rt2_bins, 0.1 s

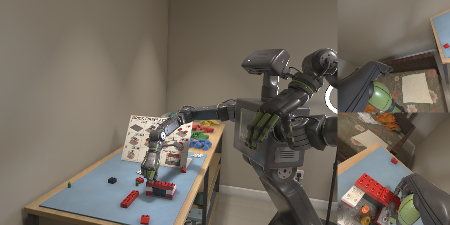R 470 -168 870, 1 0 -100, 45 89 0, 7, tips 18 31 106, 18 63 107, 6 44 66, -10 42 58, -22 41 53. L 276 403 1228, 0 0 -100, -100 0 0, 96, tips 15 12 123, 21 -106 124, 4 -106 125, -13 -107 122, -28 -104 102. Base. Camera 677 973 1410, -23 -96 -18, -97 23 3

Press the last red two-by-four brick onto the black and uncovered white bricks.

0 127 128 125 127 127 128 255 128 128 128 128 128 128 128 129 127 128 128 128 128 128 128 128 128 128 128 128 128 0 128 128 128 128 128 128 128 128 128 128 128 128 128 128 128 128 128 128
